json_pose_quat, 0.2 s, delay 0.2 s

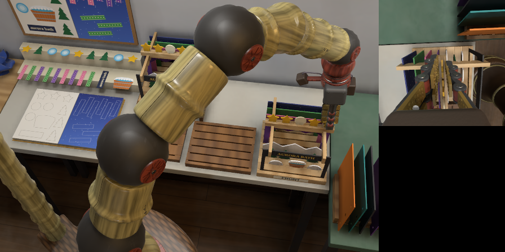R 686 -91 178, 6 -9 -99, -83 -55 0, 12. Base. Camera -62 -368 1172, 39 45 -81, 70 -71 -6
{"arm": {"position": [0.686, -0.091, 0.178], "rotation": [0.024, 0.880, -0.472, 0.046], "gripper": 0.012}, "base": [0.000, 0.000, 0.000]}

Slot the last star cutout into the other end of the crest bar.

{"arm": {"position": [0.687, -0.092, 0.187], "rotation": [0.023, 0.880, -0.472, 0.047], "gripper": 0.013}}
